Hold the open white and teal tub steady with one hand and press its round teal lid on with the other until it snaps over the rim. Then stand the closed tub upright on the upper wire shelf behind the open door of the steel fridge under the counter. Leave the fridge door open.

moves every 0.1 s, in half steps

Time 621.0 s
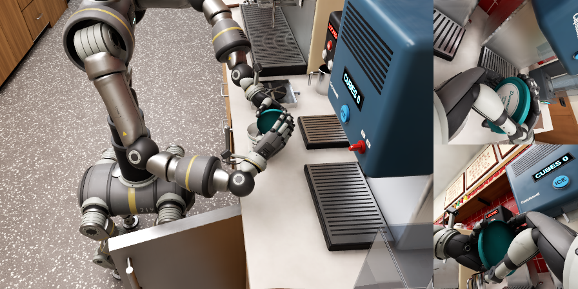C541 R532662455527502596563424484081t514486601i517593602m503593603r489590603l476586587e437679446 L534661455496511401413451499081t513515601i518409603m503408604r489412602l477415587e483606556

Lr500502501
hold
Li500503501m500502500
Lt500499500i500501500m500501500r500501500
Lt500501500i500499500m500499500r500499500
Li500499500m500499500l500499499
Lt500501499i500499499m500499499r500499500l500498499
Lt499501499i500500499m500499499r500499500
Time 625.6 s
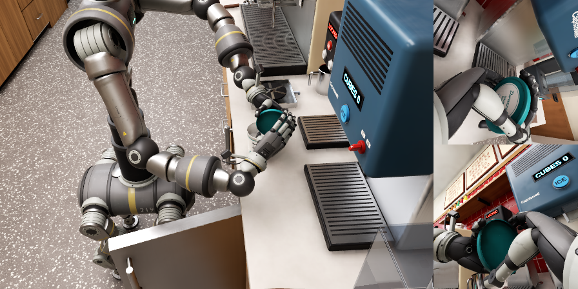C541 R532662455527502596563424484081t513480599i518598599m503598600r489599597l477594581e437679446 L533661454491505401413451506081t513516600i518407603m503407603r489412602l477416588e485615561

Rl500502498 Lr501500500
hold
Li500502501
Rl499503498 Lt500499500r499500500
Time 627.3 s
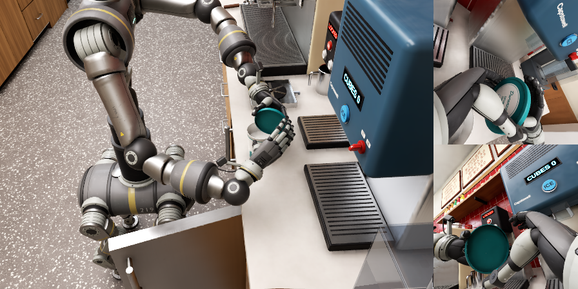C541 R529664448527503596567428484081t513479598i518600598m504600599r489600596l476598578e436678444 L532662457476513404409462517081t513517599i518407603m503407603r490411602l477415588e487620568

R489520500499502517500 L497502523512526477500
R488520501500502520500 L496498520510526476500
R489522504500502520500 L496502520510526476500
R489522504501502518500 L496502520513526475500
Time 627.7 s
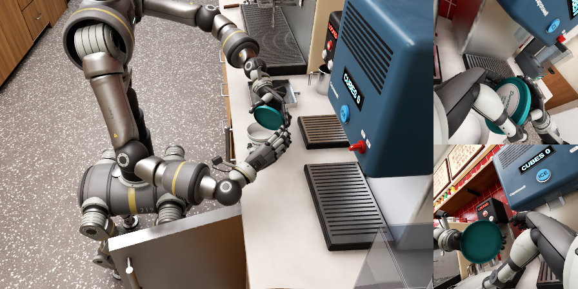C541 R527669448528508596576438483081t513479598i518600598m504600599r489600596l476598578e429679443 L530663462462527412408476532081t513517599i518407603m503407603r490411602l477415588e486632574

R489522504501500518500 L494502519513524475500
R491520505500500520500 L493502516515522476500
R491520505498502519500 L494504515517522477500
R491522505498502519500 L494504513518520475500
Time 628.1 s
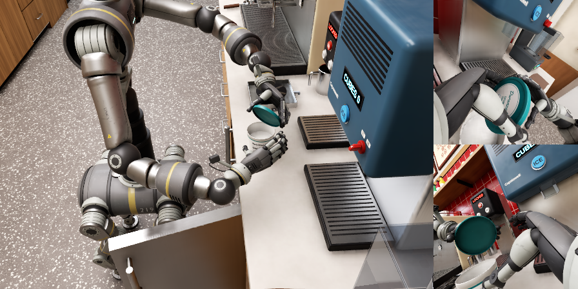C541 R525674449527512595584449482081t513479598i518600598m504600599r489600596l476598578e424679441 L529664466455545423411488545081t513517599i518407603m503407603r490411602l477415588e486633576

R491522505501502518500 L495506511518518473500
R493520506501502518500 L496508509520516474500
R493520506500502520500 L494510508520514474500
R495520507500502520500 L493508506521512472500e503480499
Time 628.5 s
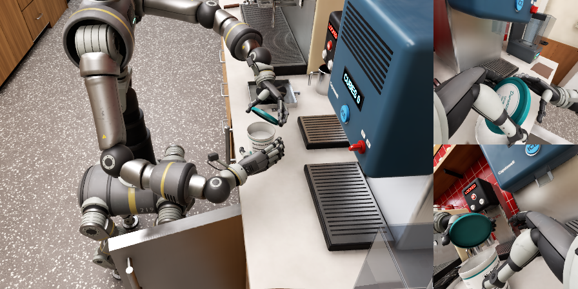C541 R523678450527516595590462481081t513479598i518600598m504600599r489600596l476598578e419678439 L528667468458564436416498554081t513517599i518407603m503407603r490411602l477415588e487629576

R495522507498502519500 L495510507524510471500e503484497
R497520507499502517500 L494510504523508473500e502484495
R498522510501502518500 L495514502523508473500e503482493
R498520510500500520500 L496514500524506471500e502482490
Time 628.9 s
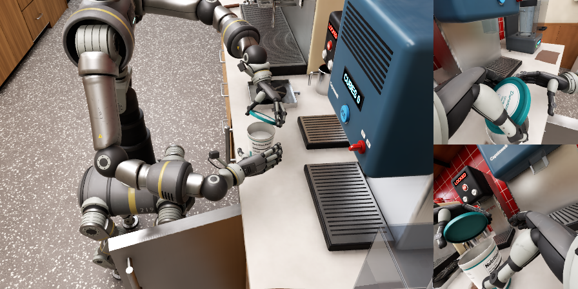C541 R523683452526519595594474480081t513479598i518600598m504600599r489600596l476598578e416677436 L527670470470582451420505559081t513517599i518407603m503407603r490411602l477415588e488625575

R500520509500500520500 L494514499524504471500e500488489
R502520510501502518500 L494514499523504473500e499490488
R502520510499502517500 L496516500523504473500e497496486
R501520512499502517500 L496516500524504471500e497502486
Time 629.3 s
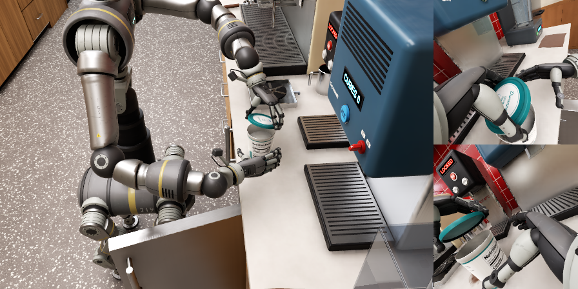C541 R523687454523523594597487479081t513479598i518600598m504600599r489600596l476598578e415674434 L527673470487594467423511563081t513517599i518407603m503407603r490411602l477415588e488623573

R502516510499502517500 L494514499524504471500e497508488
R503514508500502515500 L496514500523502473500e496512485
R502512505499500513500 L496514498520502474500e494514484
R502510505500500509500 L498512499515502480500e495514487
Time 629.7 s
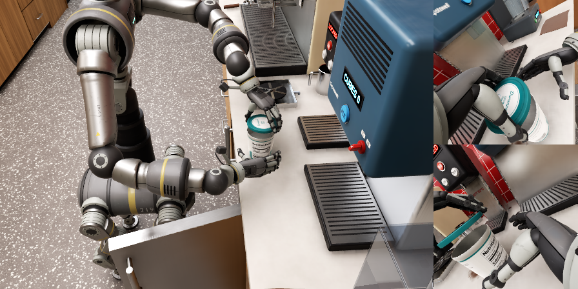C541 R523690456522526594598497478081t513479598i518600598m504600599r489600596l476598578e415671431 L526676471505598483427515567081t513517599i518407603m503407603r490411602l477415588e487625570

R502508505499500506500 L496508498512502488500e496512489
hold
hold
hold
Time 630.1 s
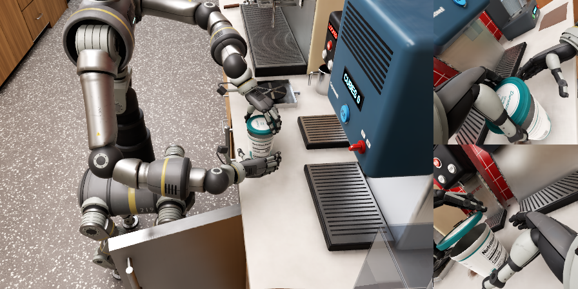C541 R524691456521526594598499478081t513479598i518600598m504600599r489600596l476598578e415671430 L526677471509599487428515568081t513517599i518407603m503407603r490411602l477415588e486627569

R505502519 L498506504
R508506541502500501500 L498510504e498518505
R511508551 L498512505e498526505
R510508548500502500500t500502501i500498501m500498501r500498501l500499501 L500514504e496524505
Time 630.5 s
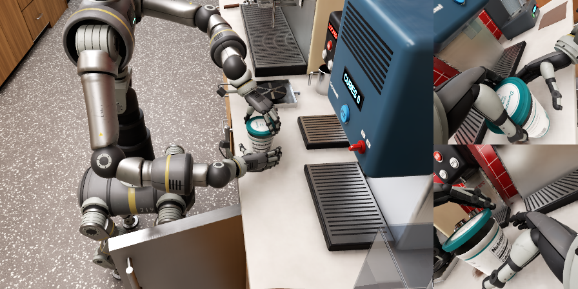C541 R525692464521526594598500478081t513479598i518600598m504600599r489600596l476598578e416672432 L526679471508599486428515568081t513517599i518407603m503407603r490411602l477415588e486630570

R509508545t500505502i500495503m500495503r500495503l500496504 L499516502
R508508541m500495503e507502505 L499516502
R507504525t500503502i500496503m500495503r500496503l500495504 L500514500
Ri500496503m500495503r500496503l500496503 L500514500
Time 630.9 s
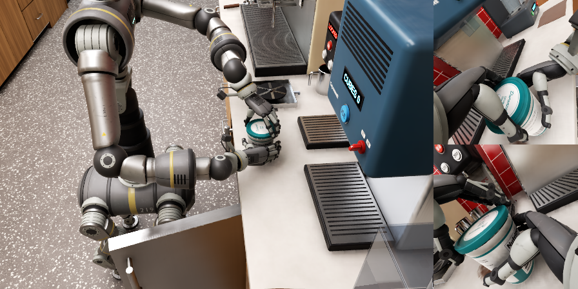C541 R527694471522526594597500477081t513484600i518595601m504595603r489595599l476593582e417673433 L526682472508599487428515568081t513517599i518407603m503407603r490411602l477415588e485633570

R500500500t500501501i500495503m500496502r500496503l500496503 L498512499
Rt500501501l500497502 L500508500
Rt500503502 L500506500t500500501i500501500l500499500
Rt500504502r500499500 Lt500501500i500499500
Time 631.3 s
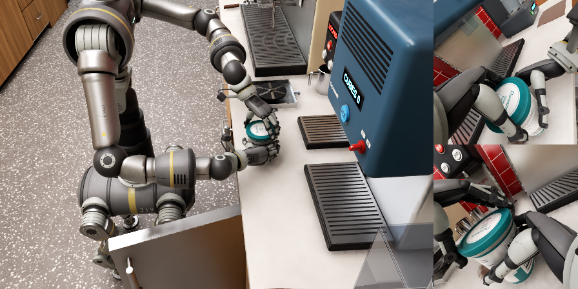C541 R527693471522526594597500477081t513485601i518591604m504591604r489592602l476589585e417673433 L526683472509599486428516568081t513517600i518407603m503407603r490411602l477415587e485633569

Rt500504501i500497501m500498501 Lm500499499r500499500
Rt500502501i500499500m500499500 Lt499501499i500498499m500498499r500498500
Lt498501499i500498499r500498499l500499499
Ri500502500 Lt503503498i500496497m500496498r500497498l500497499
Lt501506496i500492494m500494496r500493496l500494496
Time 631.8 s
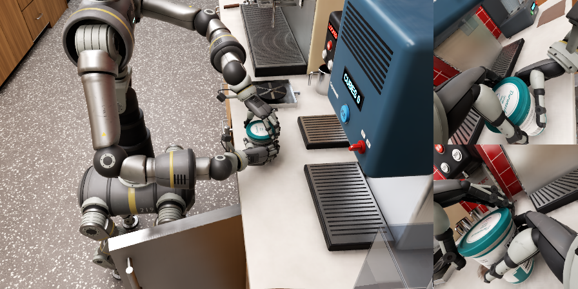C541 R527694471522526594597500477081t513487602i518589604m504590604r489591602l476589585e417673433 L526684472509599486428516568081t512520598i518406602m503405602r490409601l477414586e485634569

Rt500501500 Lt499506496i500489492r500490494l500493495
Lt497504496i500494493l499491493
Rt500502500 Li500497496
Rt500501500 Li500501499m500499500
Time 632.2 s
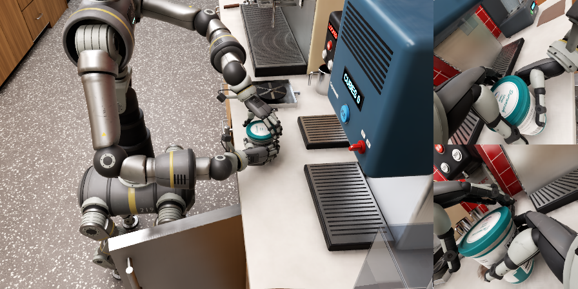C541 R527693471522526594597500477081t513489603i518590604m504590604r489591602l476589585e417673433 L526684472508599487428515568081t510526594i517399597m503400599r490399596l477407582e485634569

Li500501501l499495496
Lt501499501l500497497
Lt501498502
Lt501497502l500499499
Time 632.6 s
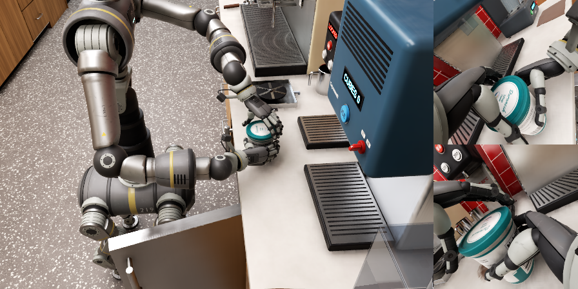C541 R527693471522526594597500477081t513489603i518590604m504590604r489591602l476589585e417673433 L526684472508599487428515568081t512527593i517400598m503399599r490399595l477403578e485634569

Rt500499500 Lt501497502
Ri500498501m500500501r500498500l500499501 Lt501497501
Rt500503502i500496502m500496501r500495500l500497502 L500488500503500499500
L500476500507500499500
Ri500496501m500495500r500494500l500497502 L501472498515500500500t500499501
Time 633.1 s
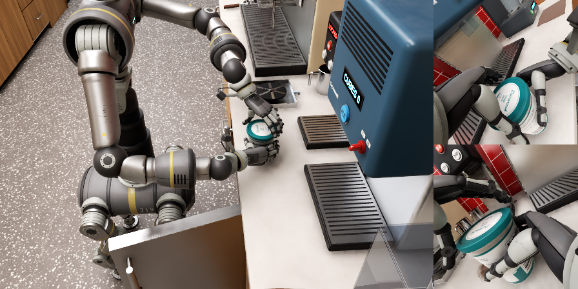C541 R527693471522526594597500477081t513489603i518588605m504588605r489587602l476587586e417673433 L526681472509599489428514568081t513525594i517400598m503399599r490399595l476402578e485631569

Rt500499500i500501500m500495500r500494500l501497502 L503476499524498500500t500503499i500502501m500502501r500501501l500501501
Rm500495500r500494500l501496502 L504482500526498500500t500506497i500506504m500505504r500505503l500505504
Ri500502499m500495500r500494500 L503486499520498500500t500505497i500509506m500509506r500508505l500508506
Rt500502501i500501500m499500500r500499500l500498501 L500492500511500500500i500511506m500511506r500511506l500509507
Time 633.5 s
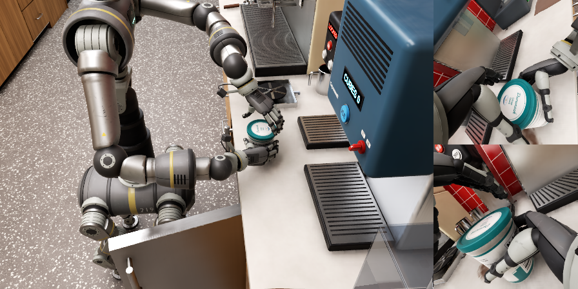C541 R527694471522526594597500477081t512487602i518589604m504583605r489580602l477583588e417673433 L526677472509600505427503568081t513529592i517404601m503403602r490403598l477406581e485625562

Rt500516504i499494502m500497500r500501500 Li500512504m500512503r500511504l500509506
Rt501531504i499487503m500494500 Li500512502m500512501r500511502l500509505
Rt501541503i499480504m500489500 Li500510501m500511500r500511501l500508505
Rt502537502m500487500r500495501 Lm500505500r500510500
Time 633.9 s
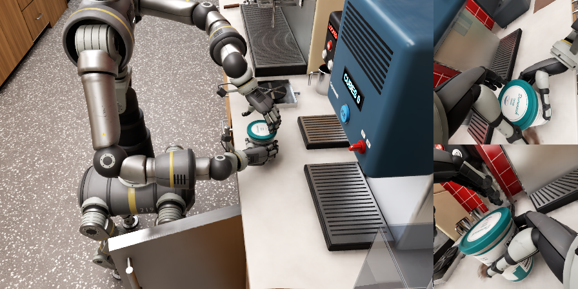C541 R526694471522526594597500477078t512495605i517586605m504584605r489582602l477582589e417673433 L526677472509599507427502569081t513530591i517419605m503418605r490417602l477417588e484624562

Rt501536500i500479503m500482499r500490501l500498501 Li500505500m500505500r500505500l500502501
Rl500497501 Lt500497501i500502500m500501500r500504500l500503501
Lt500489507i500507501m500504500l500503502
Lt500500499i500501500m500502500
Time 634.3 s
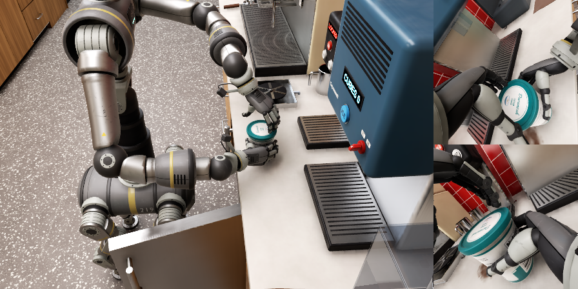C541 R527694471522526594597500477076t512495605i517584606m503582605r489580602l477579590e417673433 L526677472508599507427502569081t513527592i517424605m503422605r490423602l477421590e484624562

Lt500499501m500502500
Lt500499501m500501500
Lt500493506
Lt500492505
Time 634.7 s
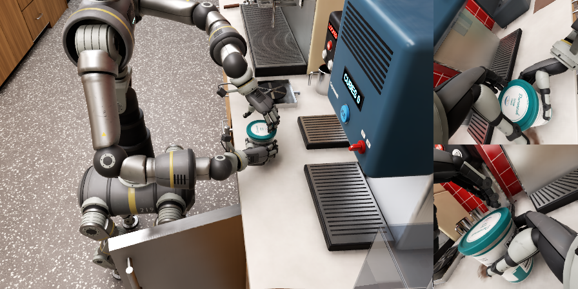C541 R527694471522526594597500477076t513494604i517584606m503582605r489579602l477579590e417673433 L526677472508599507427502569081t513522597i517424605m503424605r490424602l477422591e484624562

Lt500491505
Lt500491505
Ri500483503 Lt500492504
Lt500494503
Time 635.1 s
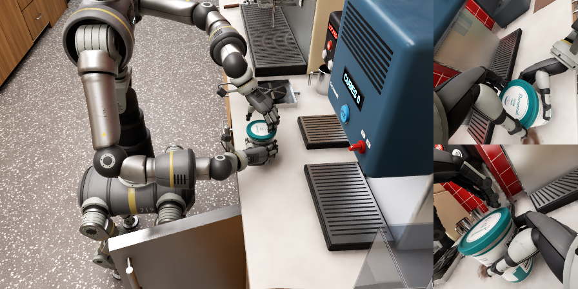C541 R527694471522526594597500477077t513494604i517585606m503582605r489579602l477579590e417673433 L526677472508599507427502569075t513512603i517424605m503424605r490424602l477422591e484624562

Lt500493502
Lt500492501
Rt500537501m500486500 Lt500492501
Lt500494500
Lt500494500
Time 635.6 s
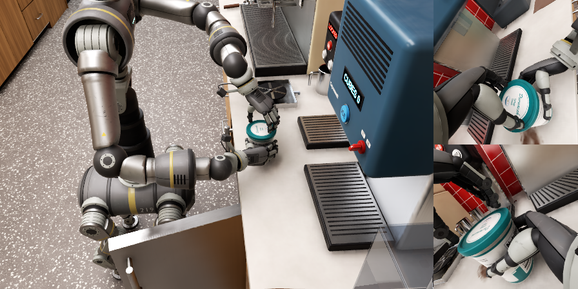C541 R527693471522526594597500477077t512493604i517584606m503581606r489579602l477579590e417673433 L526677472508599507427502569066t513502604i517424605m503424605r490424602l477422591e484624562

Li500502500m500501500r500501500l500501500
Lt500499500i500501500r499500500l500502501
Lt500497500i500502500m500502500r500502500
Lt500493500i500503500
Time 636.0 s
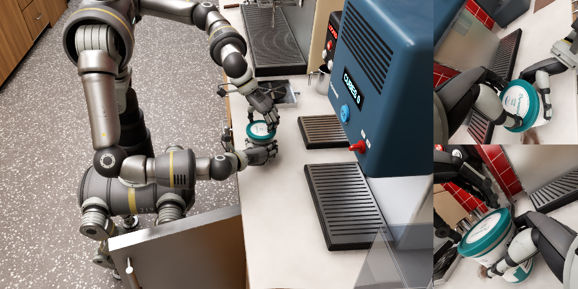C541 R527693471522526594597500477077t512493604i517584606m503581606r489579602l477579590e417673433 L526677472508599507427502569060t513498604i517426605m503425605r489425602l477424591e484624562

Lt500499500i500501500m500501500r500500499
Lt500499500r500501500
hold
hold
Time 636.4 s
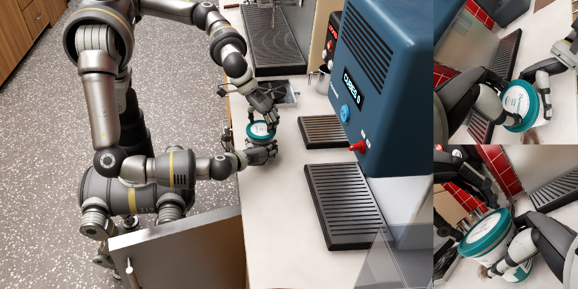C541 R527693471522526594597500477077t512493604i517584606m503581606r489579602l477579590e417673433 L526677472508599507427502569057t513495604i517427605m503426605r490426602l477424592e484624562

L502510501500498500500
L501520503
L499522502e498520499
L500524504502500501500e496528500
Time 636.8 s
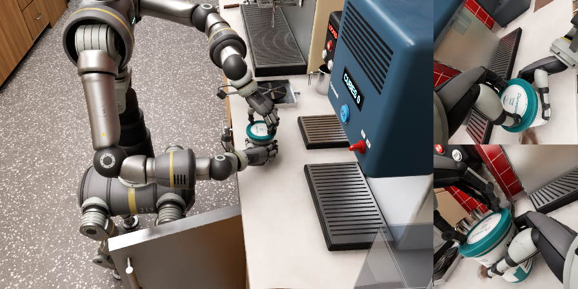C541 R527693471522526594597500477077t512493604i517584606m503581606r489579602l477579590e417673433 L526678472509599506427502568057t512495604i517426605m503426605r490426602l477424592e484626561

L500532504t501500500i501500500e495532502
L499538506e495530502
L501540507e497526503
Li502501501
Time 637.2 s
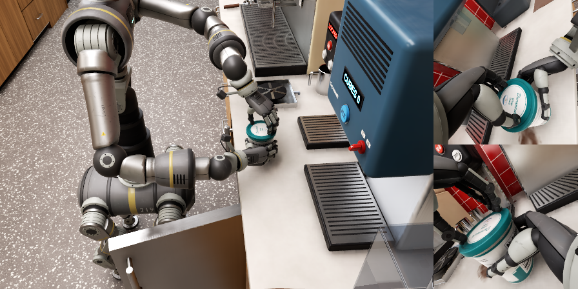C541 R526693471522526594597500477077t512494604i517585606m503582606r489579602l477579590e417673433 L526679472508599506427502568057t511495604i517426605m503426605r490426602l477424592e483629561

Lt503500501
hold
L501536507
L502518505t504500502i503501501
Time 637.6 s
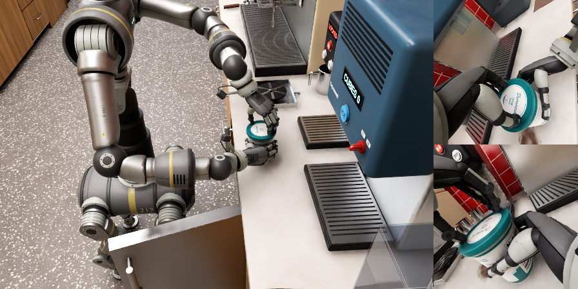C541 R526693471522526594597500477077t512493604i517585606m503581606r489579602l477579590e417674433 L526678472508599506427502568057t511495604i517425605m503426605r490426602l477424592e484629561

L501498503
L502480501
L501466498t501501500i500499500
R499500502 L501472498t499492499i498502500m500502500
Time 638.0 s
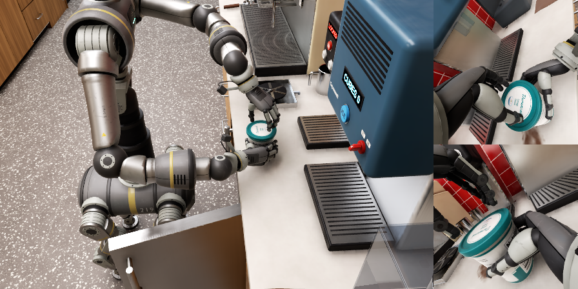C541 R527693471522526594597500477077t512493604i517585606m503581606r489579602l477579590e417673433 L526674472508599507427501568057t515495606i519426606m503426605r490426602l477424592e484626562

Lt499481498i498508500m500505500
Lt500470494i499514499m500508499
Lt499507499i500498499m500499500
hold
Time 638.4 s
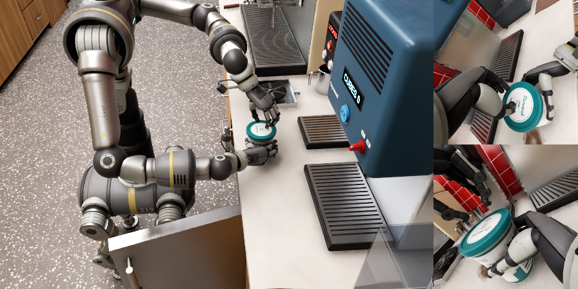C541 R526693471522526594597500477077t512493604i517585606m503581606r489579602l477579590e417673433 L526673472508599507427501568035t513479604i518433605m504430605r490426602l477424592e484626562

Lt499521502
hold
Lt500501500i500501500m500501500r500502500
L499484508t500502500i500498500m500498500r500499500l500499500
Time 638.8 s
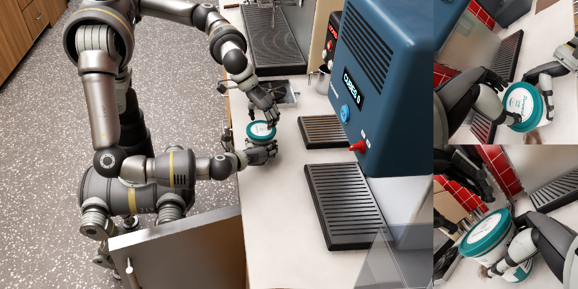C541 R526693471522526594597500477077t512493604i517584606m503581606r489579602l477579590e417673433 L526673472508599507427501568054t513494604i518427605m503427605r490427602l477424592e484625562

L499458517t500506500i500495500m500495500r500495500l500496498
R499490502t501537501i501484503 L498436539t500509500i500491500m500491500r500491500l500493497
R497472501 L492430562t500511500i500492501m500489500r500490500l500491496
R480466502500502500500 L486432581t500511499i500493500m500489500r500489500l500493497
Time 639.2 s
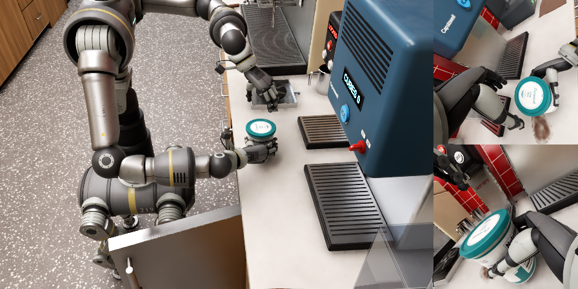C541 R526690471522526594597500477077t510493604i518585606m503581606r489579602l477579590e416672431 L525660482508599507427501568075t513504605i518417606m503417605r490417602l477418589e488619571

R453476503500506500500 L481444594t500511497i500489497m500488498r500488498l499490494e516456599
R423488506500510500500 L478454600t500511495i500488495m500489496r500488496l499490493e509458604
R405492508500512500500t504537502i499483503 L479458602m500492497
R395498511502514501500 L480458600r500496498l499493495
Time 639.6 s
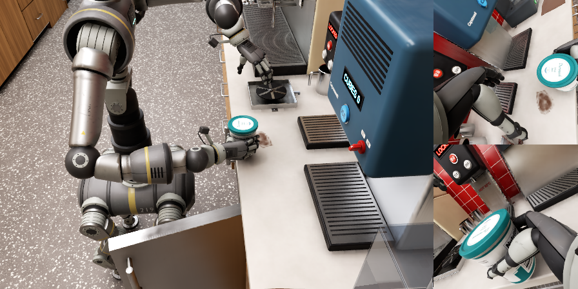C541 R509688473529526592595500470078t510493604i518584606m503581606r489579602l477579590e401667427 L521650504509599507427502568081t513516600i518406601m503405602r490404599l477410584e489611593

R393500510502514501500t505537502i499484503m500486499 L479458598t501502499l499495496
R397508512500516500500 L482466582l500497498
R400522513500518500500 L487476560l500497498
R418550512500522500500e400522583 L493486536
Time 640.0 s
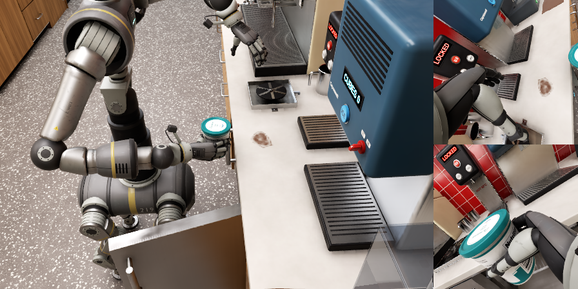C541 R488692475541526587590500457078t511492604i517584606m502581606r489578602l477579590e376665433 L517643519508599507427501568081t514517600i518405601m503404602r489404599l477406582e486607610

R444576513500526500500e426546609 Lt499500500l500499499
R471594516500528500500e455564629 L501500503
R488602517500526500500e481570638
R497600523500526500500e501564642
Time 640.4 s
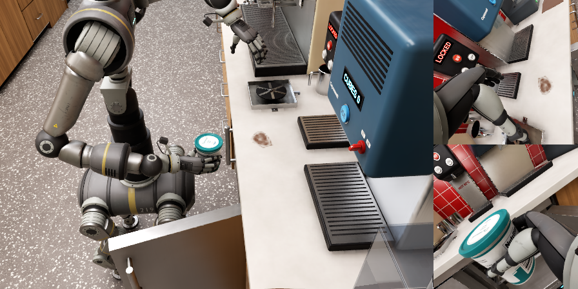C541 R483712477558526577580500440078t511492604i517584606m502581606r489578602l477579590e365677460 L517643520508599507427501568081t513517600i518405601m503404602r489404599l477406581e486607612

R500596530502526501500e513552645
R500578535500522500500e521538627
R501556533500516500500e518522593
R501532522500510500500e511510549
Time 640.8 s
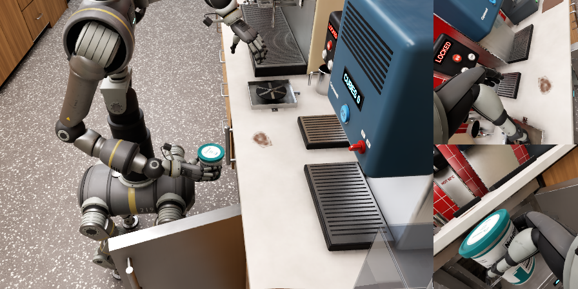C541 R483727484569526568570500429078t511492604i517584606m502581606r489578602l477579590e368685487 L517643520508599507427501568081t513517600i518405601m503404602r489404599l477406581e486607612

Re504502515
hold
R498498499
hold
R500498500
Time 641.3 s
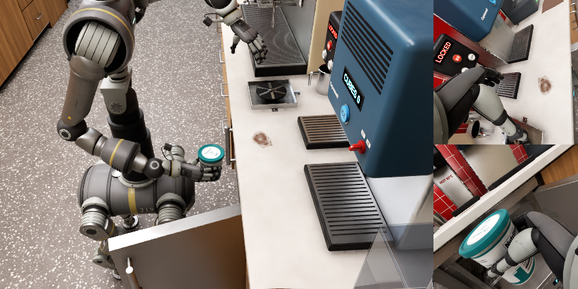C541 R483728484569526567570500428078t511492604i517584606m502581606r489578602l477579590e368686489 L517643520508599507427501568081t513517600i518405601m503404602r489404599l477406581e486607612

R500500500
R498508499e499506497 L500510500e504512500
R498522499501500503500e499516497 L502528501499500502500e511528500
R498538499e500526491 L504544502e519542502
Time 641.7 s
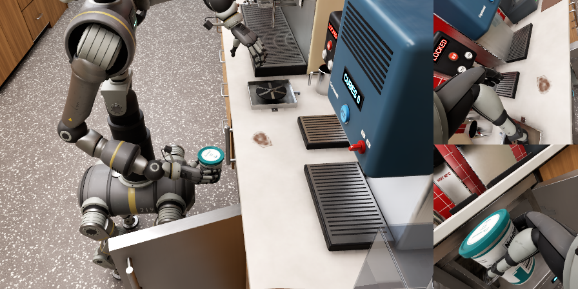C541 R483732484569527567570501428078t511492604i517584606m502581606r489578602l477579590e368687489 L517647520507599507427501568081t513517600i518405601m503404602r489404599l477406581e487610612

R500548500e505532493 L504552502499500502500e523550503
R497554501499500502500e509534504 L502558501e525556502
R497548501e509532508 L501550498e526552500
R498542499e505528502 L500542500500500500500e529548499
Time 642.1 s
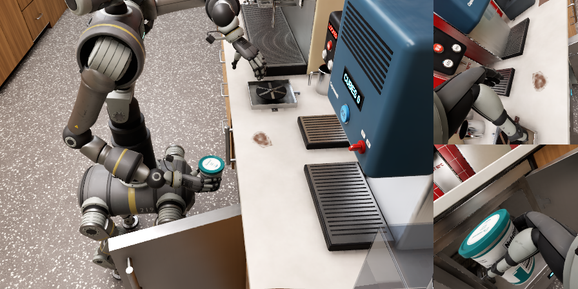C541 R482743484569528567570502428078t511492604i517584606m502581606r489578602l477579590e370695489 L518659520507600507427500568081t513517600i518405601m503404602r489404599l477406581e492621612

R498540499e506528496 L500542500501500503500e530548500
R498540499e507528499 L502544501e532550501
R500540500e509526500 L500544500e533550499
R500538500e509524500 L500538500e533548499
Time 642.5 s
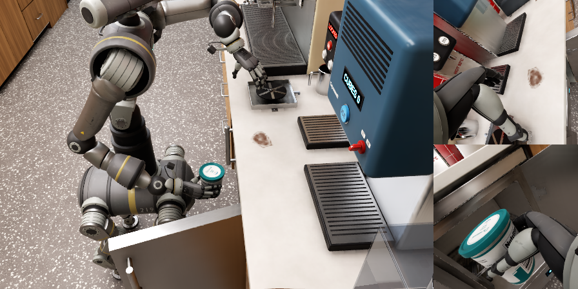C541 R482753484569528567570502428078t511492604i517584606m502581606r489578602l477579590e372701489 L518668520505600507427499568081t513517600i518405601m503404602r489404599l477406581e499632613

R500538500e511524500 L498536499e534546497
R500534500e510522498 L498534499501500498500e536544498
R502530501501500498500t503537501i500486502m501487499e509522495 L497530501e537542496
R504522500e509520500 L496520500499500497500e537536495
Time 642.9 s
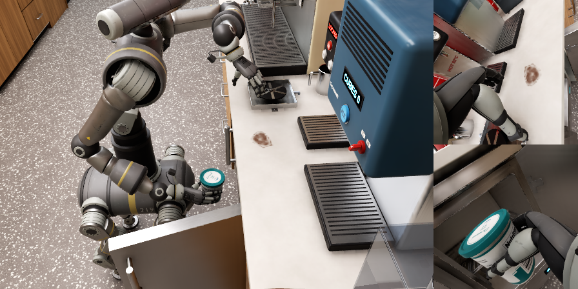C541 R482760484569527567570501428078t511493604i517585606m502581606r489578602l477579590e374706489 L518675520506600507427500568081t513517600i518405601m503404602r489404599l477406581e506642612

R504510500502500496500e507514503 L494506499499500497500e526516496
R504498502
R500494500 L496494500501500498500
hold
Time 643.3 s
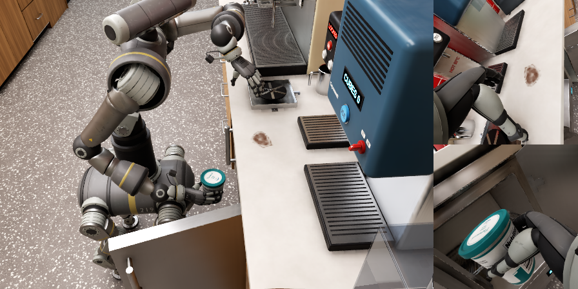C541 R483760484569526567570500428078t511492604i517585606m502580606r489578602l477579590e375707489 L517674520508599507427501568081t513517600i518405601m503404602r489404599l477406581e509643611

hold
R502502501
R522508501
R545520502500502500500
